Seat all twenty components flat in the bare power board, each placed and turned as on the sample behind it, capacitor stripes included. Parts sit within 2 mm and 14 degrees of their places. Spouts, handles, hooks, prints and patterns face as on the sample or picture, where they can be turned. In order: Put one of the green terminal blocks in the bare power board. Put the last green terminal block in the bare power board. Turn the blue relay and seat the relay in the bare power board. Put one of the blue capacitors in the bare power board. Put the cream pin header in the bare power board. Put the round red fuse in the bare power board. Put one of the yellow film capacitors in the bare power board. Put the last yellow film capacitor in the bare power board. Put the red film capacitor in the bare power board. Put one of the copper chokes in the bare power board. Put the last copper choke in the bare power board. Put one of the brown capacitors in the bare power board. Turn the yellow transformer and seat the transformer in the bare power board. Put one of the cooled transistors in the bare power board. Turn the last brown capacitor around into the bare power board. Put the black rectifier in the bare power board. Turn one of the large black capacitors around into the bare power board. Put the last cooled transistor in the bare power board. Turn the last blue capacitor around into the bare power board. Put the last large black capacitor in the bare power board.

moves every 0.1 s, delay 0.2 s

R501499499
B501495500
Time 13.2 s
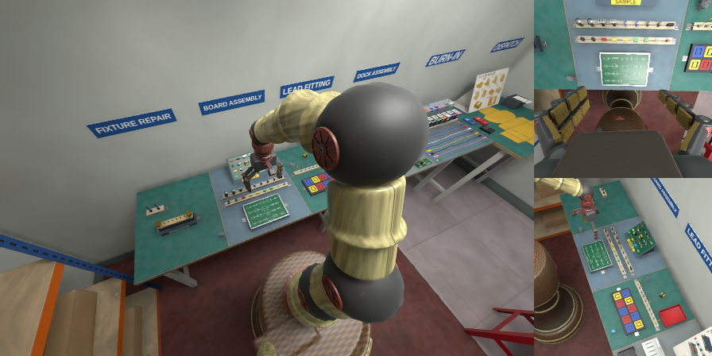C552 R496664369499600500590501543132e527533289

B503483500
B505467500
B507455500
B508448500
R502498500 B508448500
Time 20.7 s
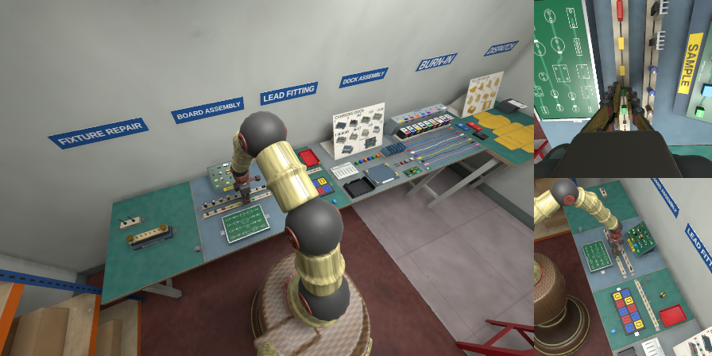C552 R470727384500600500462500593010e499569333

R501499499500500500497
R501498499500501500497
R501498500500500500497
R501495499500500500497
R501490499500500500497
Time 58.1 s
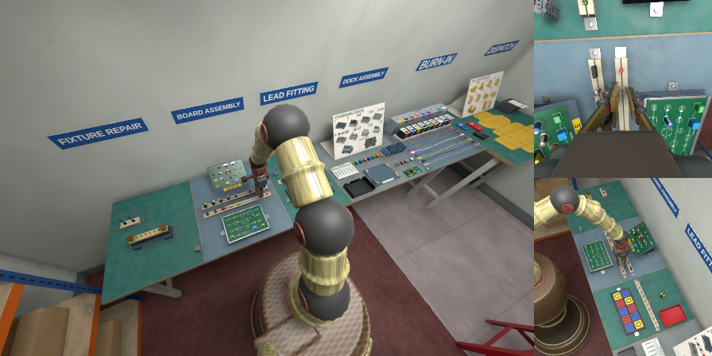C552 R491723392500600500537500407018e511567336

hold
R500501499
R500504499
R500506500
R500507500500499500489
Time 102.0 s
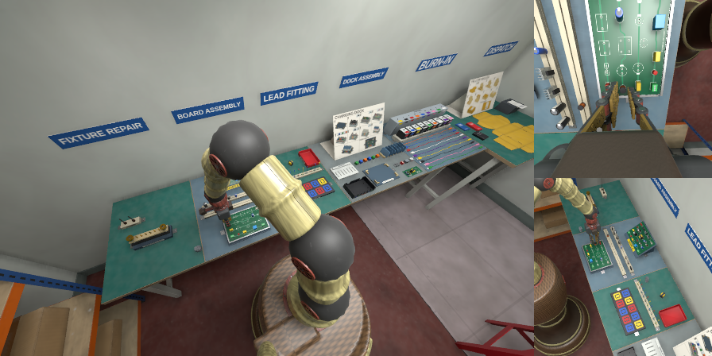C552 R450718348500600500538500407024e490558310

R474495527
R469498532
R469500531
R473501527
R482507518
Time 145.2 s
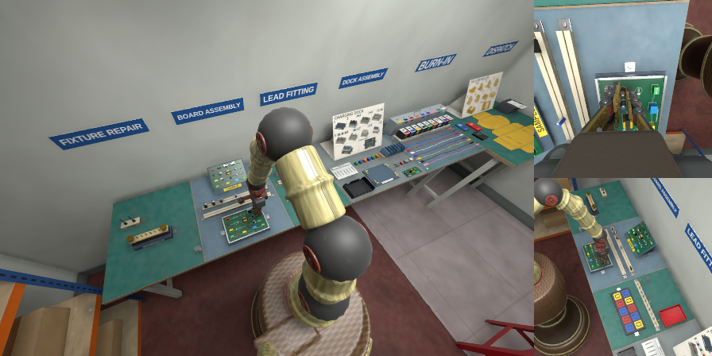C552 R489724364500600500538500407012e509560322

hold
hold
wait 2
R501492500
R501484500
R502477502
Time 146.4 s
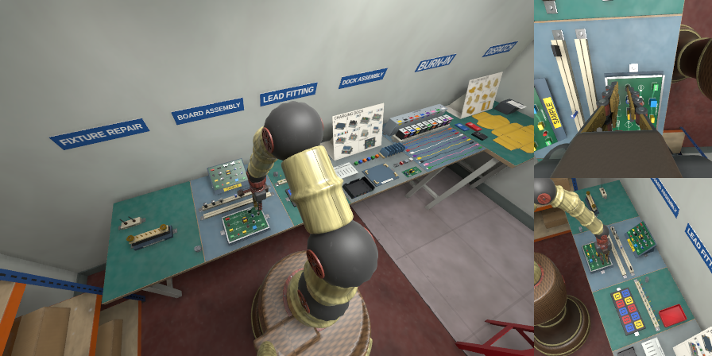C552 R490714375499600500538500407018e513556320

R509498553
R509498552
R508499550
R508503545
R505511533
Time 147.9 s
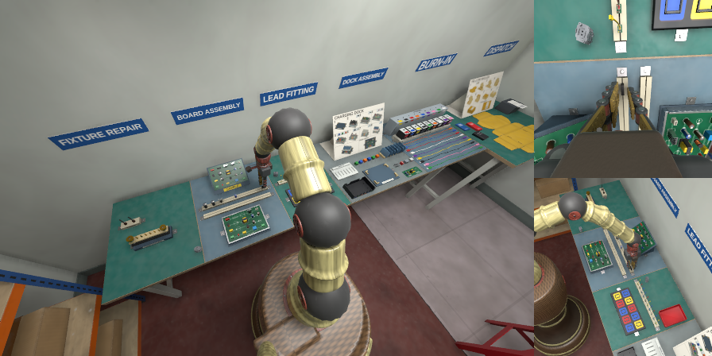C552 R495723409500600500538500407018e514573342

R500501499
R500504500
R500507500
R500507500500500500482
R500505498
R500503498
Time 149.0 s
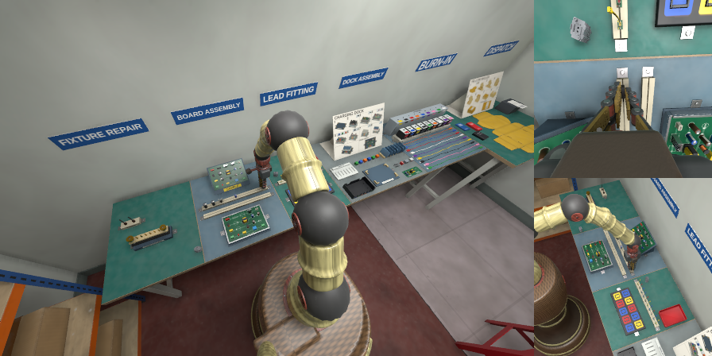C552 R495728409500600500538500407006e514576344

R500492498
R498485496
R491481487
R483482476
R475488465
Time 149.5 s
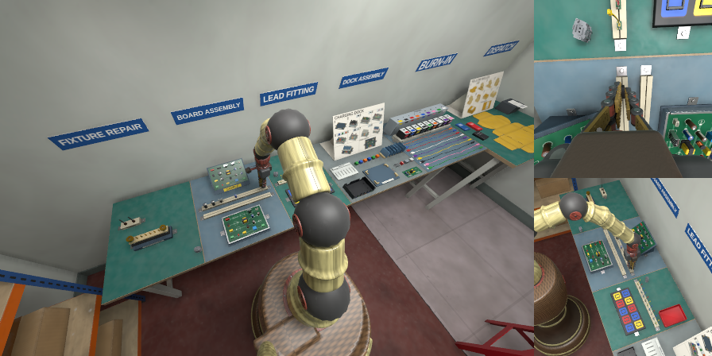C552 R492722405500600500538500407006e513572341

R470494459
R467498456
R467499456
R468499456
R468498456
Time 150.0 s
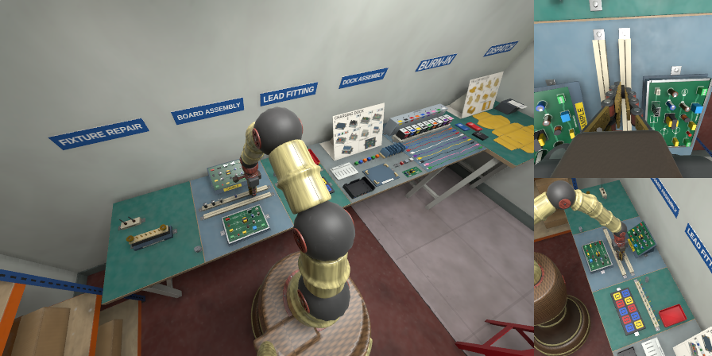C552 R476720384501600501538500407006e505565329

R469498457
R470499459
R475499465
R480499472
R487502482
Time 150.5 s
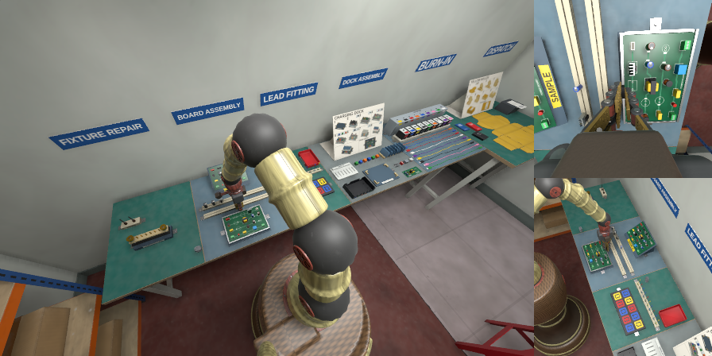C552 R460720364501600501538500407006e496562319

R493506489
R498505495
R500502499500500501500
hold
hold
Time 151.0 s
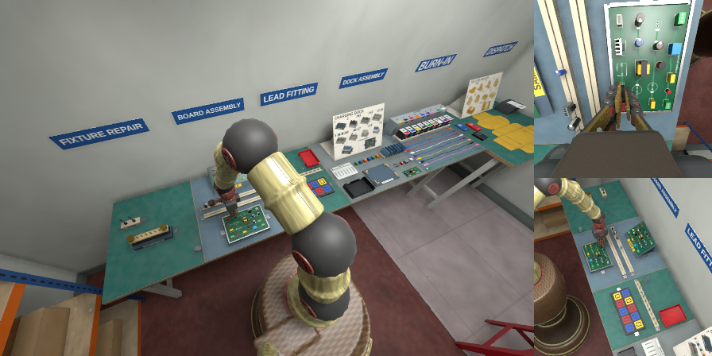C552 R457722359500600500538500407006e493563317

hold
hold
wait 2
R501500500
R501501500
R501502500
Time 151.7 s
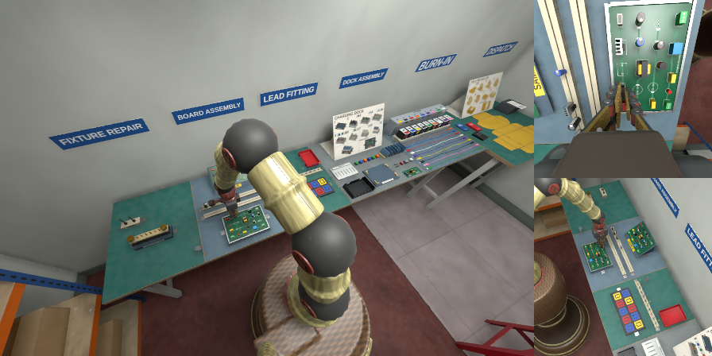C552 R457723360500600500538500407006e493563317

R501503500
R501504499
R501504499
R501505499
hold
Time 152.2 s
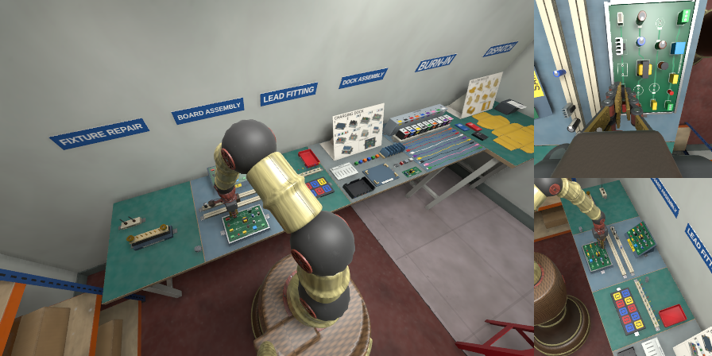C552 R457724360500600500537500407006e492564318

hold
R501500499
R502497499
R502495499
hold
R502498498
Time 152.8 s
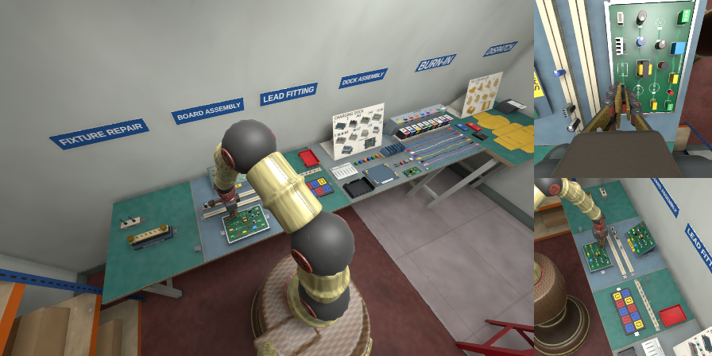C552 R457724360500600500538500407006e493563317

R502501499
R501503499
R501503500
R501502500
R501501500
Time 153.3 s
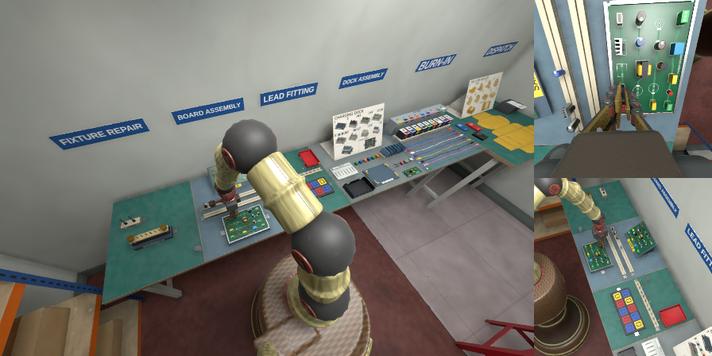C552 R457724359500600500538500407006e492564318

R501500499
hold
hold
R501500499500500500510
R501500499500500500505
hold
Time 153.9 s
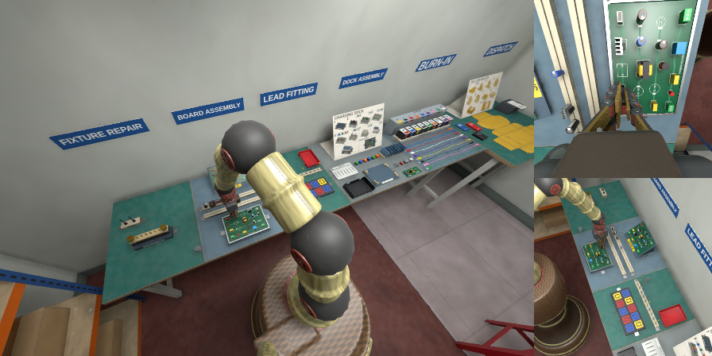C552 R457725360500600500537500407006e492565318

hold
hold
hold
hold
hold
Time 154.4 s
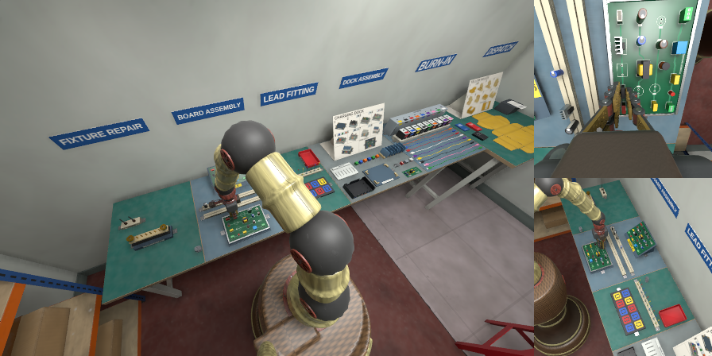C552 R457725359500600500538500407011e492565318

R502492500
R501485500500500500520
R500476500
R497472500
R486477505
R473485511
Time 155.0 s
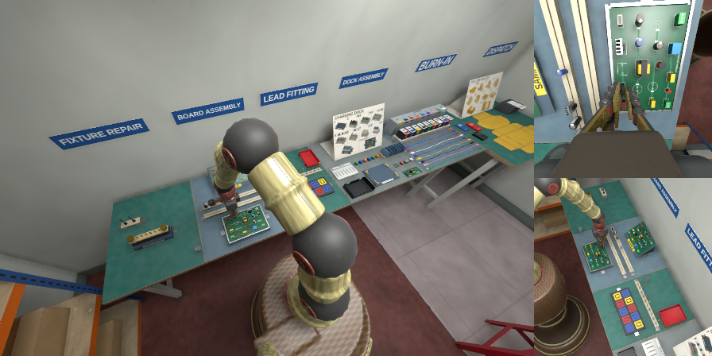C552 R457718360500600500538500407014e495560314

R461493516
R454497519
R452498519
R453498519
R455497518
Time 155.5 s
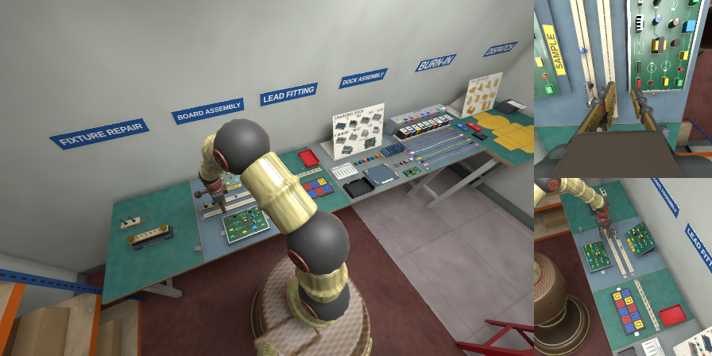C552 R436714368501600499538499407031e485565317

R458499517
R467504513
R477510509
R489512504
R498510501
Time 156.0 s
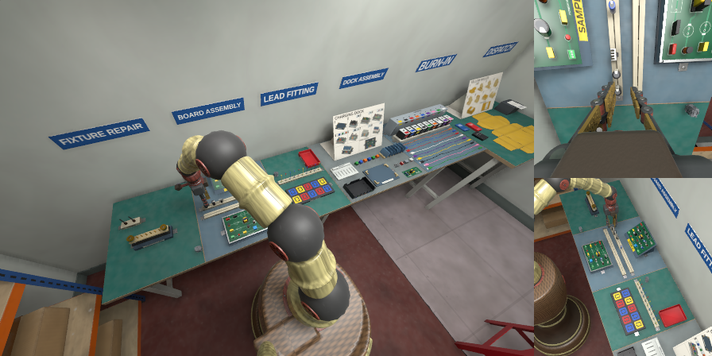C552 R417715375501600499538499407031e474576322

R502506499
R502502499
R502500500
hold
R501499500
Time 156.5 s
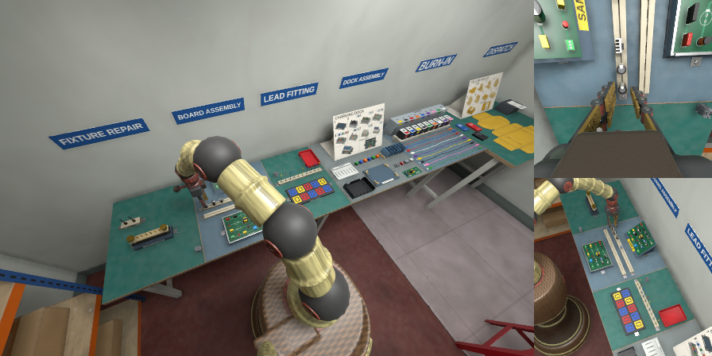C552 R415720376500600500538500407031e473579323

hold
hold
hold
R501501499
R501504500
R501506500
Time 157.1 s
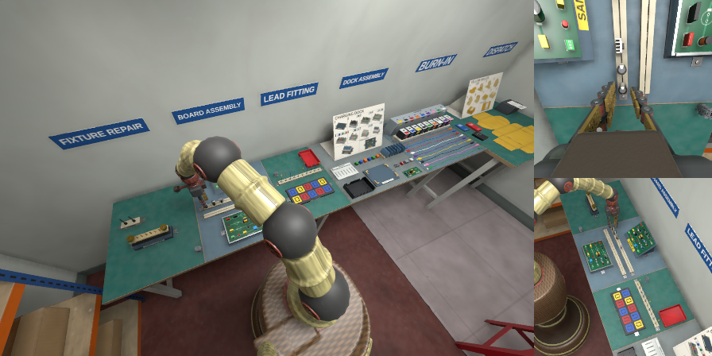C552 R415721376500600500538500407031e473579323

R501506500500500500484
R501505499
R501502499
R502500499
hold
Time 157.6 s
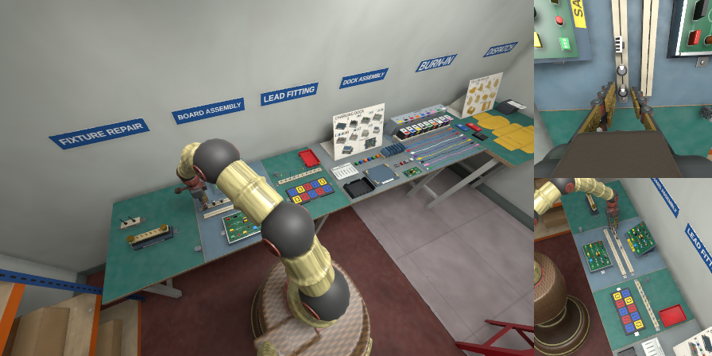C552 R415724376500600500538500407031e472582324

hold
hold
R501498500500500501493
hold
hold
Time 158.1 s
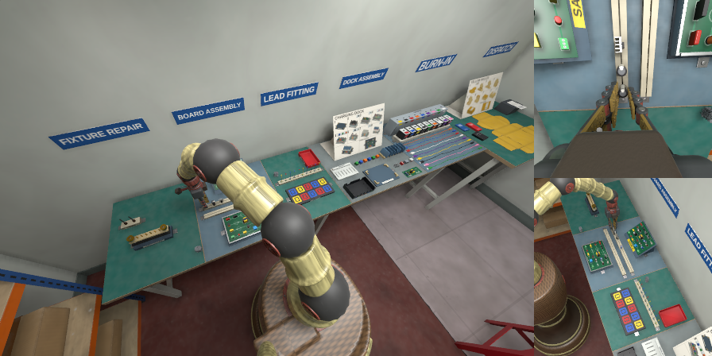C552 R415724376500600500538500407018e472582324

hold
R501492499
R503485498500498500500
R508480495500488500500
R514480491500477500500
R518483488500470500500
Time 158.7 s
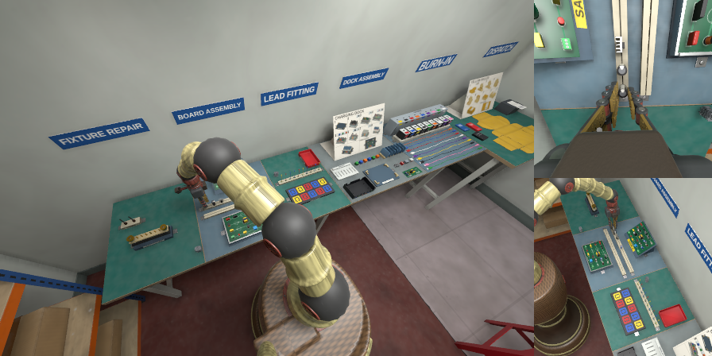C552 R415721376500600500541500409018e474578323

R520489487500466499500
R521494487500465499500
R520496487499465499500
R520498486499465499500
R520498486500464500500
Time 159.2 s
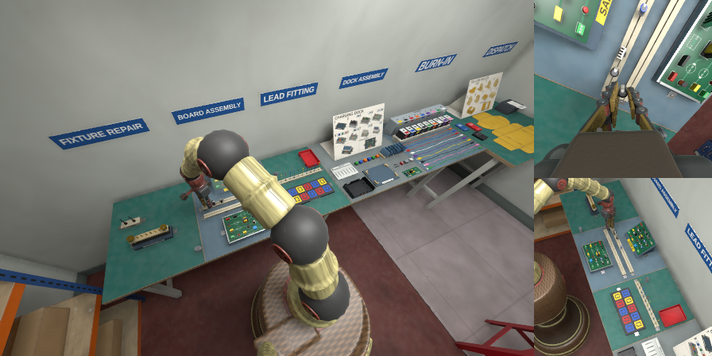C552 R424715370500600500584500446018e480569318

R521498487500464500500
R521498487499465500500
R521499487499465499500
R520498487500465500500
R520498486500465500500
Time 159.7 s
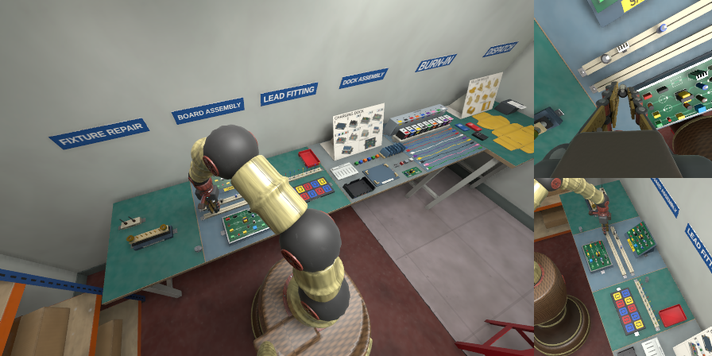C552 R435715363500600500600500509018e485564315

R520498486500465500500
R520498487500464499500
R521499487500464499500
R521499487499465499500
R521499487499465500500
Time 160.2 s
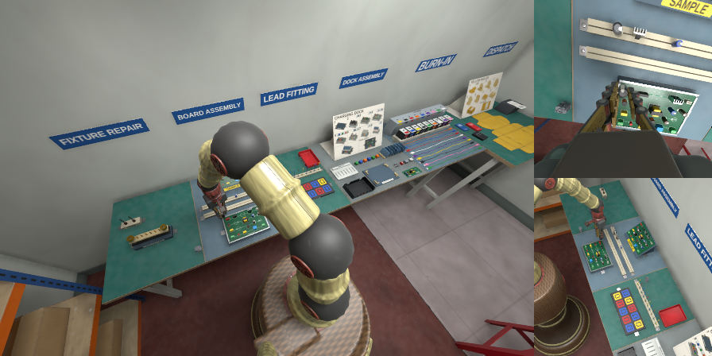C552 R445715356500600500573500569018e490560311

R519498487500465500500
R520498486500465500500
R520498486500464500500
R521499487500464500500
R520501488499465499500
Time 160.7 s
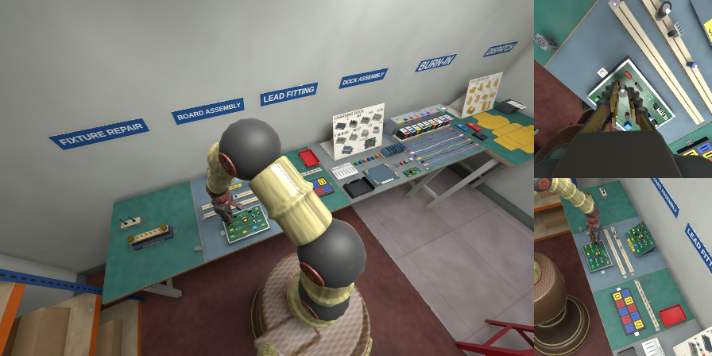C552 R456715349500600500509500600018e496556308

R518504488499468499500
R513508491500478500500
R507509496500489500500
R503505499500496500500
R501502500
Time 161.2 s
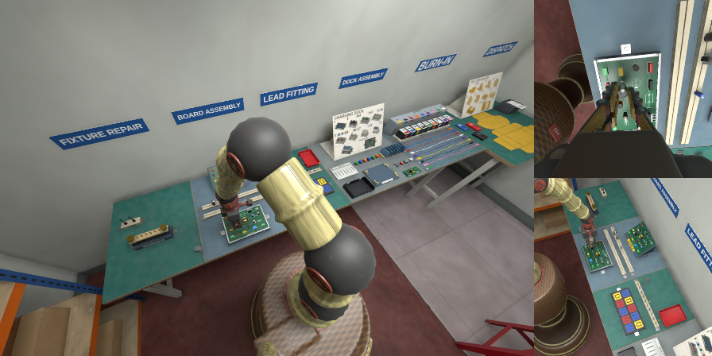C552 R463718344500600500464500593018e497556307

hold
R502499499
hold
R501499499
hold
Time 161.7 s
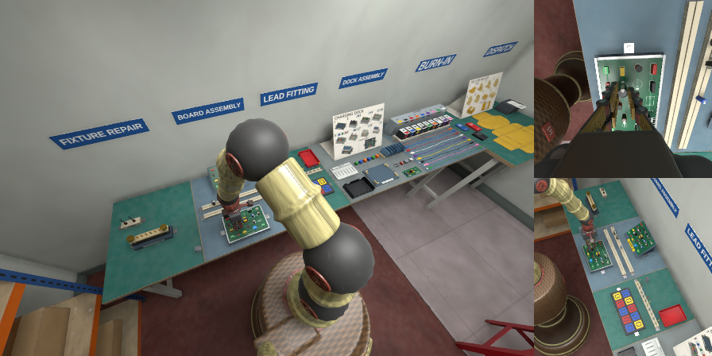C552 R463719344500600500463500593018e497556308

hold
hold
R502499500
R501500500
R501502500
R501504500
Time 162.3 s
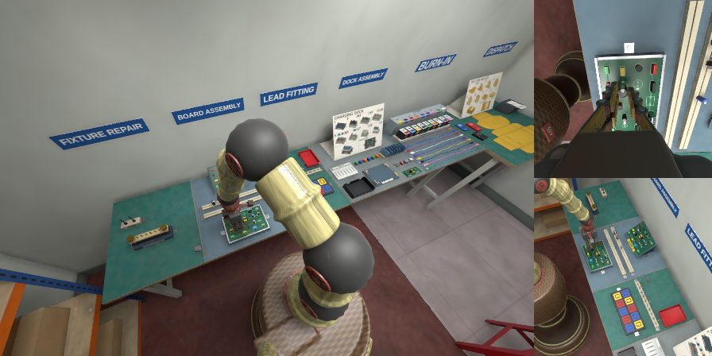C552 R463720344500600500463500593018e497557308

R501504499
R501503499
hold
hold
hold
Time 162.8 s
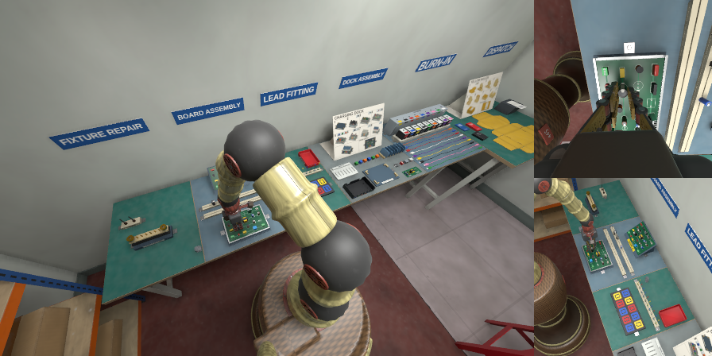C552 R463722344500600500463500593018e496558309

R501500500500500500510
R501500500500500500506
hold
hold
hold
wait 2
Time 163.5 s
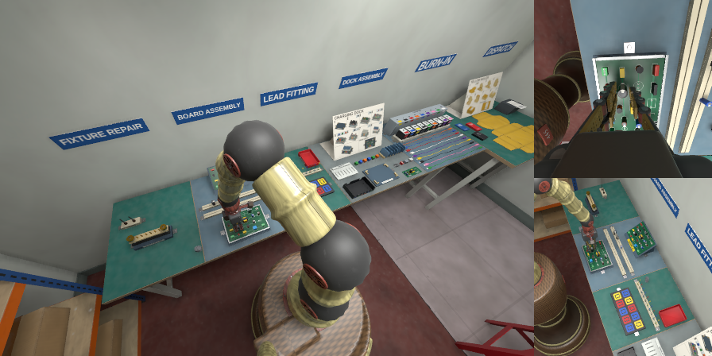C552 R463722344500600500463500593028e495558309

R502498499
hold
hold
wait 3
R501492500
R501486500500500500497
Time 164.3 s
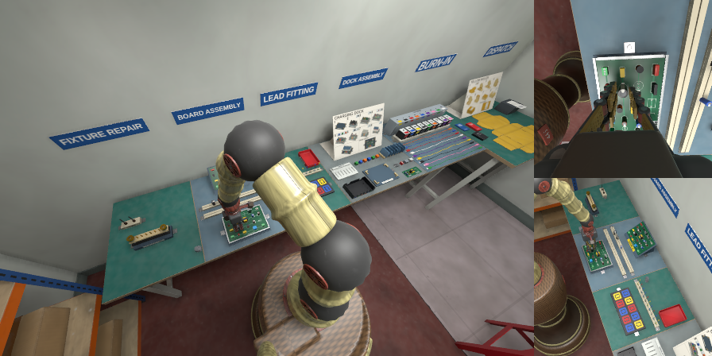C552 R463722344500600500463500593024e496558309

R501478500
R500475502
R493478512
R485486523
R478493533
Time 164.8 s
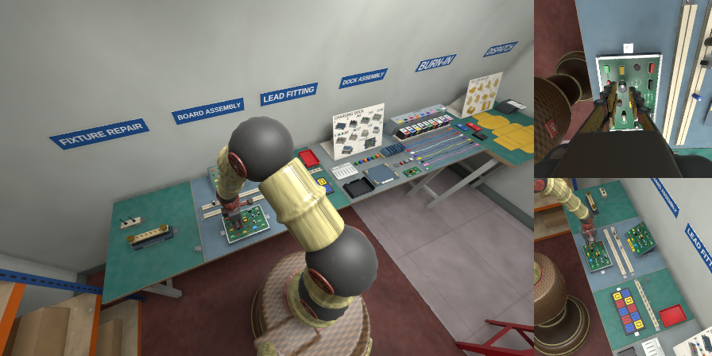C552 R461712347500600500463500593021e499553306

R473497539
R472499540
R472498540
R473498540
R473498540
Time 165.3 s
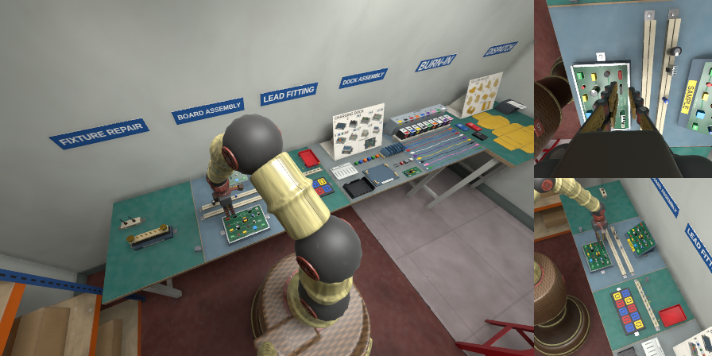C552 R449711364501600499463501593021e492560315

R475501538
R478505533
R485512522
R493517511
R498516504
